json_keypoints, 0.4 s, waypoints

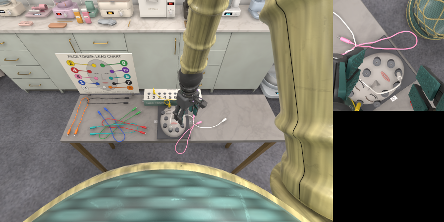R 551 -92 203, -5 -3 -100, -58 81 1, 77. Base. Camera 124 0 808, 60 0 -80, 0 -100 0
{"arm": {"points": [556.3, -88.4, 323.1, 578.8, -130.9, 203.0, 522.9, -52.3, 203.5]}, "base": [0.0, 0.0, 0.000]}

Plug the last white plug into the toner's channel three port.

{"arm": {"points": [602.5, -89.4, 342.8, 607.2, -158.0, 233.3, 532.9, -96.5, 234.0]}}
